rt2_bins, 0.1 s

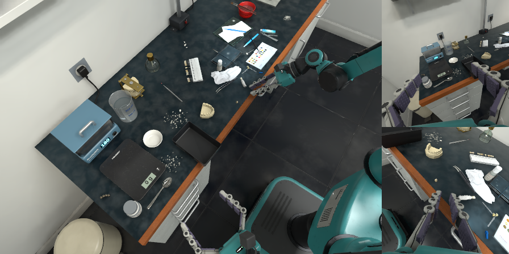R 586 -238 47, 58 46 -67, 62 -78 0, 22. L 466 327 250, 93 -24 -28, -26 -96 -5, 116. Camera 415 401 887, 30 -34 -89, -80 -60 -4

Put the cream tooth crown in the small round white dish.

0 133 139 128 128 127 128 206 128 128 128 128 128 128 0
